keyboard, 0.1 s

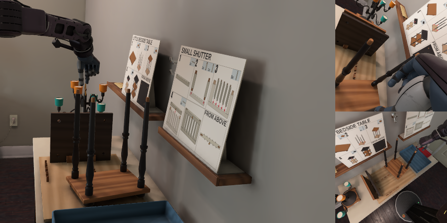R -271 220 1281, 0 100 0, 16 0 99, 21, tips 13 16 104, 13 63 105, 5 36 62, -8 33 55, -18 33 50. Base. Camera 707, 2 23 97, 100 -9 0

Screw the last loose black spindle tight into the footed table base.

> d3 f3 q4 x3 thumb 0 5 0 index 1 -4 0
